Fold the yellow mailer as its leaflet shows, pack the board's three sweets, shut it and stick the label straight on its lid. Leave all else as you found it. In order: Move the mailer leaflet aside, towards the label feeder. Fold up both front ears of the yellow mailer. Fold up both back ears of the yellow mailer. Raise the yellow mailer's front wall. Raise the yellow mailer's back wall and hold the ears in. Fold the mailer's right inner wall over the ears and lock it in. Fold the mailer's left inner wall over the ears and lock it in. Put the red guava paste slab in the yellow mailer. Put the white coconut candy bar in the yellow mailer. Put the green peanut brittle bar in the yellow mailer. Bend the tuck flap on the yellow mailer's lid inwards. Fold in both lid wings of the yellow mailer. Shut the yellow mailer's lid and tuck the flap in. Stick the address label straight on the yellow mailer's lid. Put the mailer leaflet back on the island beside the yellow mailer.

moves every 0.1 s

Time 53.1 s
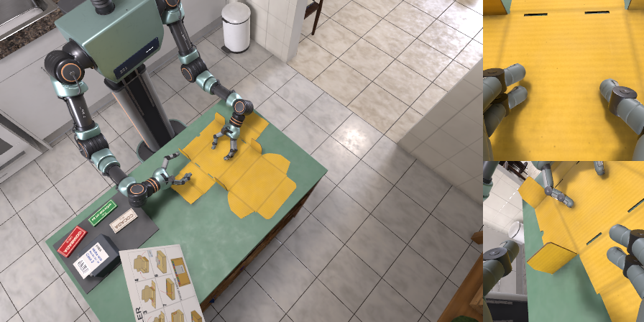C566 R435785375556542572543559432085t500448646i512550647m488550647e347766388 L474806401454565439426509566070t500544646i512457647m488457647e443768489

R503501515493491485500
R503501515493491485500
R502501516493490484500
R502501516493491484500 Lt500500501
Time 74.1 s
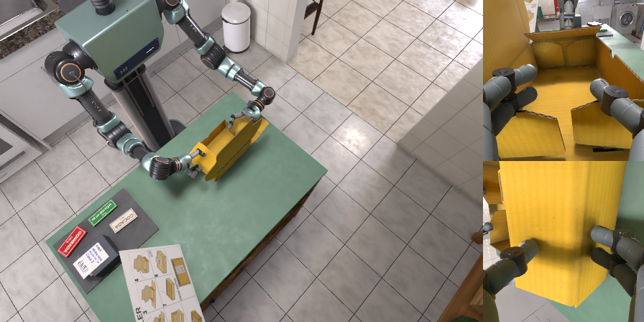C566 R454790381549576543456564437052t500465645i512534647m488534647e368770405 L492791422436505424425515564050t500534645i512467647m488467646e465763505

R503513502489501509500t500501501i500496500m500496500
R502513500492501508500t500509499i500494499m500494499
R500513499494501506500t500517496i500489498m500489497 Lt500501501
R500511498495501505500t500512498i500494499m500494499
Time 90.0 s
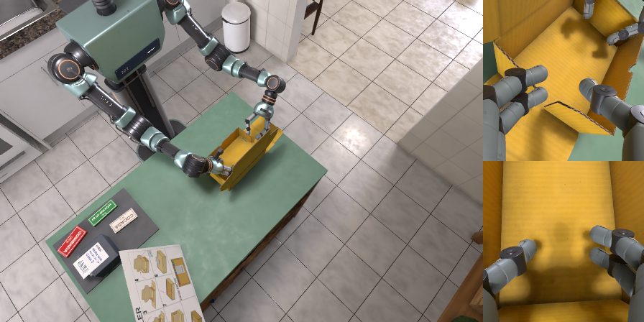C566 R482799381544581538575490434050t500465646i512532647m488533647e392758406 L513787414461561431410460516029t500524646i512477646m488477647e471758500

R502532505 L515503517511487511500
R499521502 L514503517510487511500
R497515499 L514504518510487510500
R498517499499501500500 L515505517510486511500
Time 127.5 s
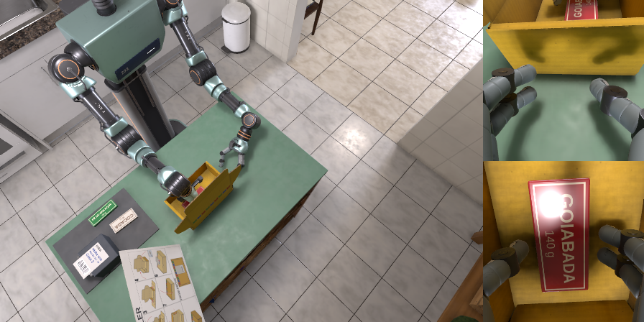C566 R449801343511599507575497434065t500458645i512541646m488541646e383757391 L483800378454552428422516561050t500534646i512467646m488466647e455757477

R498455502493500493500
R498454502493500492500
R489465499495500494500
R473483493496501497500
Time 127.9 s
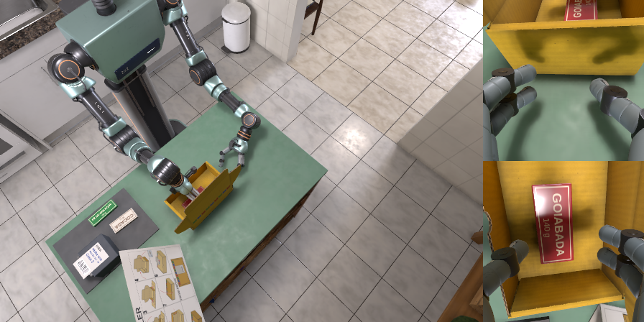C566 R447784343521598498574483434065t500458645i512541646m488541646e380760392 L483800378454552428422516561050t500534646i512467646m488466647e455757477

R459495488497502499500
R453499486497503499500
R452499486497503500500
R454499487498502500500
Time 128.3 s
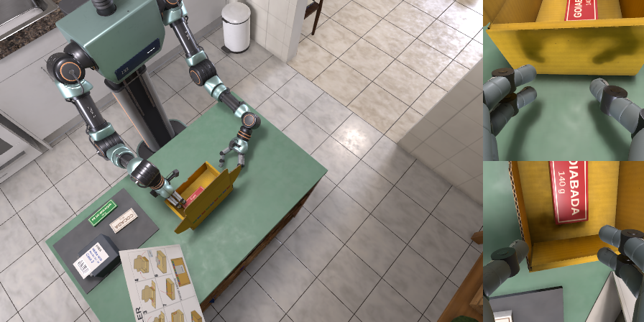C566 R430783337522597492571479433065t500458645i512541646m488541646e362763386 L483800378454552428422516561050t500534646i512467646m488466647e455757477

R456498487499502501500
R455498486499503502500
R455498486500503503500
R455498487501502504500
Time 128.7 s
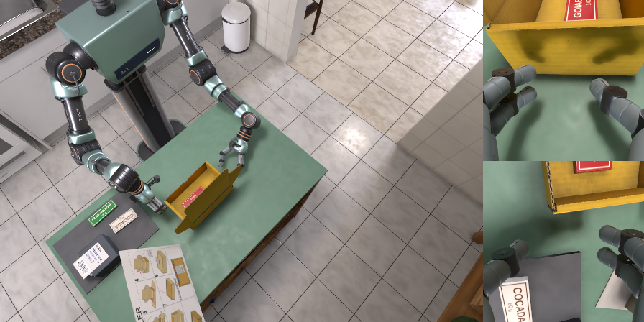C566 R411783331519598490569479431065t500458645i512541646m488541646e341759378 L483800378454552428422516561050t500534646i512467646m488466647e455757477

R454498487502502505500
R454498486503502506500
R454498486503503507500
R455498486504503507500
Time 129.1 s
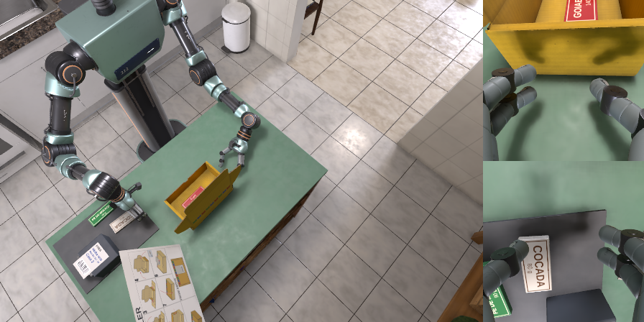C566 R393783325511599493568488428065t500458645i512541646m488541646e322747371 L483800378454552428422516561050t500534646i512467646m488466647e455757477

R456498487505503507500
R455498486505502508500
R465498490504501507500
R482498496
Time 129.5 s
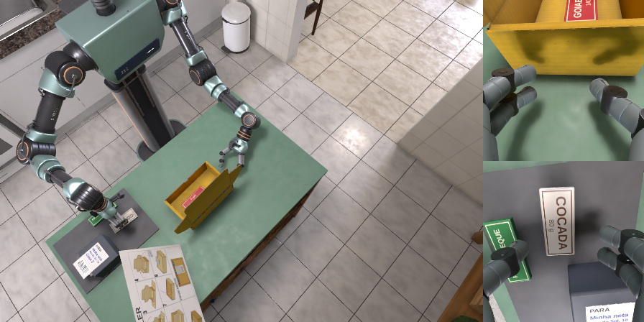C566 R375782319501600500567499425065t500458645i512541646m488541646e312735367 L483800378454552428422516561050t500534646i512467646m488466647e455757477

hold
hold
hold
hold
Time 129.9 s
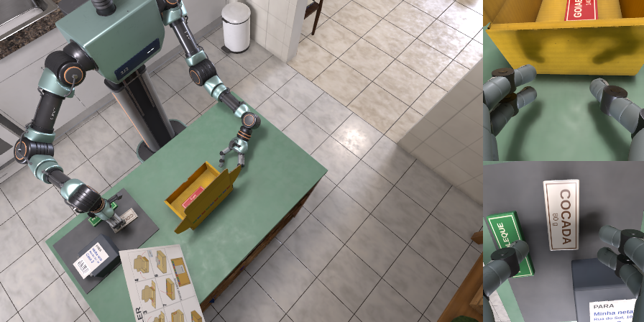C566 R374782319500600500567500425065t500458645i512541646m488541646e311735367 L483800378454552428422516561050t500534646i512467646m488466647e455757477

R499518502
R499537502
R499546502
R500538501
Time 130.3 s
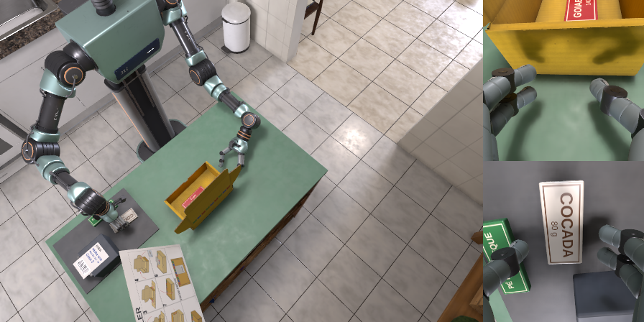C566 R374794319500600501567500425065t500458645i512541646m488541646e313742371 L483800378454552428422516561050t500534646i512467646m488466647e455757477

R500529502
R500520502
R499511501
R500505501
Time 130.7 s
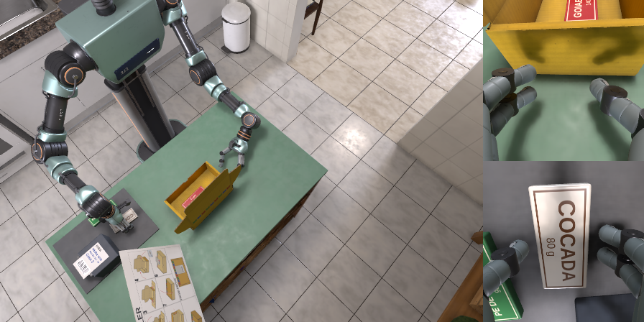C566 R374804319500600500567500425065t500458645i512541646m488541646e316747374 L483800378454552428422516561050t500534646i512467646m488466647e455757477

R499501501
hold
Rt500504500i500496500m500496500
R500499502t500512500i500488500m500488500
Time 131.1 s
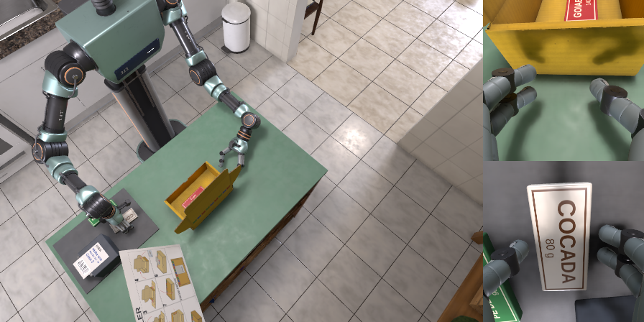C566 R374805319500600500567500425065t500458645i512540646m488540646e316747374 L483800378454552428422516561050t500534646i512467646m488466647e455757477

Rt500512500i500488500m500488500
Rt500511500i500489500m500489500
Rt500502500i500499500m500499500
Rt500505499i500497499m500497499
Rt500509498i500494499m500495499
hold
Rt500511498i500492499m500492499
Ri500491499
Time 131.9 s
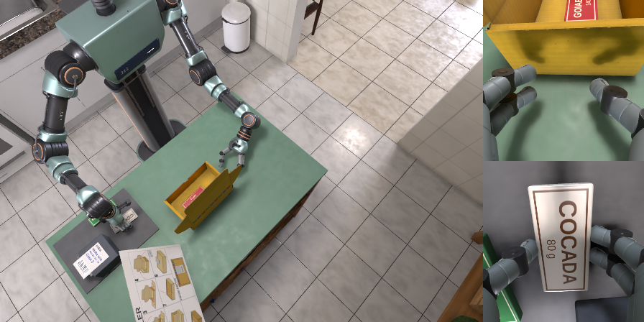C566 R374805319500600500567500425045t500468646i512531647m488531647e316748374 L483800378454552428422516561050t500534646i512467646m488466647e455757477

hold
Ri500491498m500491498
hold
R500497501
R500493501
R500485501
R499472502
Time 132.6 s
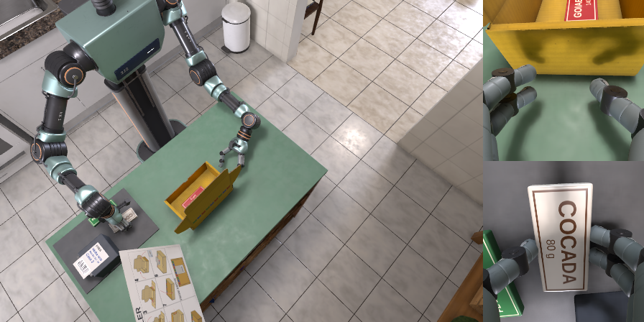C566 R374801319500600500567500425045t500468646i512531647m488530647e316746373 L483800377454552428422516561050t500534646i512467646m488466647e455757477

R499460502
R499454501
R503455502
R518471507497500497500
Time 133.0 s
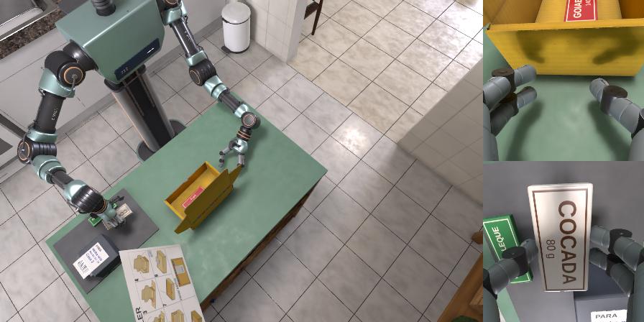C566 R375784319500600500567500425045t500468646i512531647m488530646e312737368 L483800378454552428422516561050t500534646i512467646m488466647e455757477

R534488513495499495500
R544498517494498493500
R546499517494498494500
R546499517494498494500
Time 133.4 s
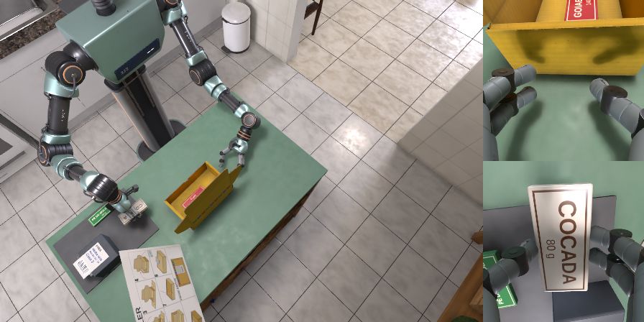C566 R393784325509599492568488427045t500468646i512531647m488530646e322747371 L483800378454552428422516561050t500534646i512467646m488466647e455757477

R545499517495498495500
R544498517495498496500
R544498517496498497500
R544498517497498497500
